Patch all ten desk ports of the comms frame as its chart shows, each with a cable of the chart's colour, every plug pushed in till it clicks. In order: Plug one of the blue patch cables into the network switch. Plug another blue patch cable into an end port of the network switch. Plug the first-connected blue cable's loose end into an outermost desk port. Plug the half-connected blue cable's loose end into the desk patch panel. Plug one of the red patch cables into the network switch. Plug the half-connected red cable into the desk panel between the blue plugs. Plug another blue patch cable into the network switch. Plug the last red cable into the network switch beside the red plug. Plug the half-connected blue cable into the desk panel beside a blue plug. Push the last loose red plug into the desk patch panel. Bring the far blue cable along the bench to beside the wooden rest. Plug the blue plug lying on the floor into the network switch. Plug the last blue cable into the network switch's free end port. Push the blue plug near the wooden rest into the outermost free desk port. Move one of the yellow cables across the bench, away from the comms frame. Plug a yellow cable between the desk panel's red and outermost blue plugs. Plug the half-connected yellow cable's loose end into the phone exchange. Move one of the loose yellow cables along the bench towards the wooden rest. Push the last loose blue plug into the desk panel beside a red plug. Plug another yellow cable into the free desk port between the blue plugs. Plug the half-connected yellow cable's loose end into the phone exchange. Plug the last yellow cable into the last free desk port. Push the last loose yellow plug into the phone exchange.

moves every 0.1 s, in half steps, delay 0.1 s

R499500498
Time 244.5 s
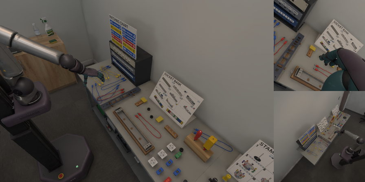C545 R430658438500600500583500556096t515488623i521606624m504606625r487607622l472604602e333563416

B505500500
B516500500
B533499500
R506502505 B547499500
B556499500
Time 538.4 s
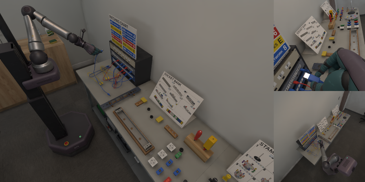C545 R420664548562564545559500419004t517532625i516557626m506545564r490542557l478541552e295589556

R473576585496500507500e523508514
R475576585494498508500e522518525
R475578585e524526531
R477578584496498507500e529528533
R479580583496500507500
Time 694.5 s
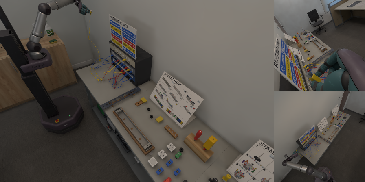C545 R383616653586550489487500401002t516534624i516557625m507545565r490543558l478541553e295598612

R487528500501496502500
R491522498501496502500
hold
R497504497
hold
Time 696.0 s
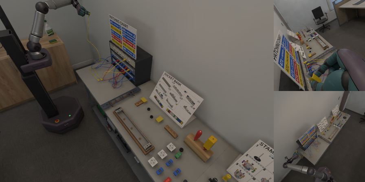C545 R377618656586550495494500400002t516534624i516557625m507545565r490543558l478541553e291595609

R467456514501486498500
R468460513500486500500
R472462510500488500500
R476468509500488500500
R479472506502490499500
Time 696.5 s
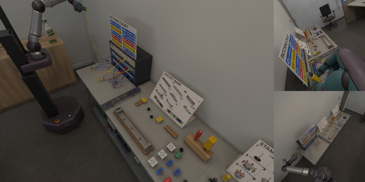C545 R370609660586550503504500400002t515534624i516557625m507545565r490543558l478541553e287592606

R480476504502492499500
R484482503500494500500
R488486501500494500500
hold
R497494497
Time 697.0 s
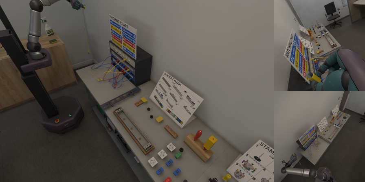C545 R367605662586550509510500400002t515534624i516557625m507545565r490543558l478541553e284590604

hold
R499498496
hold
hold
hold
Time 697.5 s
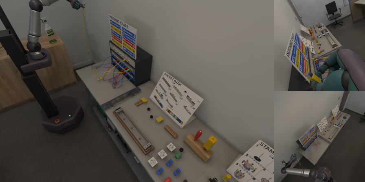C545 R366604662586550509511500401002t515534624i516557625m507545565r490543558l478541553e284590604

hold
hold
hold
hold
hold
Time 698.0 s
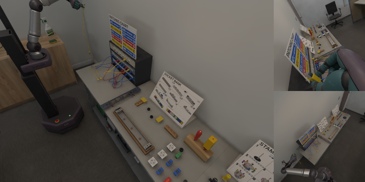C545 R366604662586550509511500401002t515534624i516557625m507545565r490543558l478541553e284590604

hold
hold
hold
hold
hold
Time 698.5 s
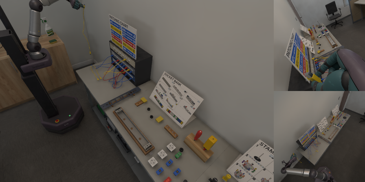C545 R366604662586550509511500401002t515534624i516557625m507545565r490543558l478541553e284590604

hold
hold
hold
hold
hold
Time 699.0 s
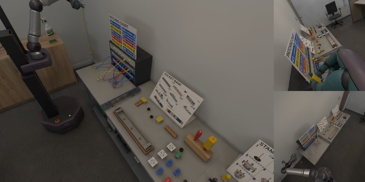C545 R366604662586550509511500401002t515534624i516557625m507545565r490543558l478541553e284590604

hold
hold
hold
hold
hold
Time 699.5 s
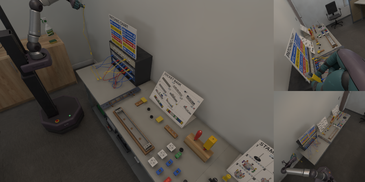C545 R366604662586550509511500401002t515534624i516557625m507545565r490543558l478541553e284590604

hold
hold
hold
hold
hold
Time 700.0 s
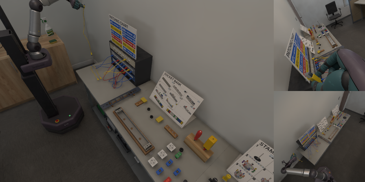C545 R366604662586550509511500401002t515534624i516557625m507545565r490543558l478541553e284590604

hold
hold
hold
hold
Rt501507498i501495498
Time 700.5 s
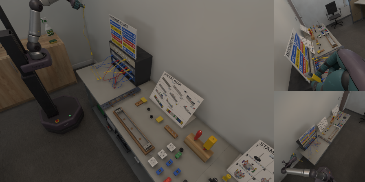C545 R366604662586550509511500401002t515534624i516557625m507545565r490543558l478541553e284590604

hold
hold
hold
hold
hold
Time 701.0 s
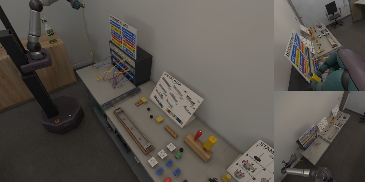C545 R366604662586550509511500401002t516535624i516558625m507545565r490543558l478541553e284590604

hold
hold
hold
hold
hold
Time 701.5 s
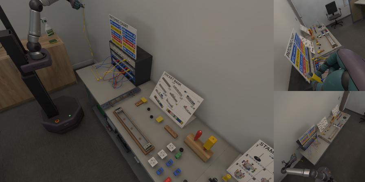C545 R366604662586550509511500401002t516535624i516558625m507545565r490543558l478541553e284590604

hold
hold
hold
hold
hold
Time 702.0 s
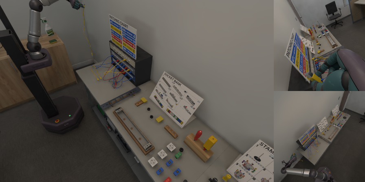C545 R366604662586550509511500401002t516535624i516558625m507545565r490543558l478541553e284590604

hold
R498498480501500502500
R497498461499502504500
R497498432498504509500
R497496411500506513500
R498498392499506517500
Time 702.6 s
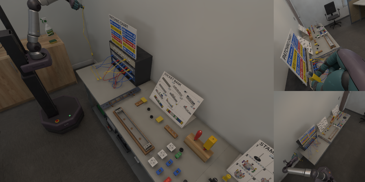C545 R366604655585553508510500400002t516535624i516558625m507545565r490543558l478541553e283588600

R499498382499506519500t501508498i501493498r500500499l500500499
R499498375499506519500t501509497i501491497m500500499l500501499
R503498374499506517500t501511497i501490497r500500498
R507500373498504515500t501512496i502488496m500500498
R509500374498502515500t501513495i502487495l500500499
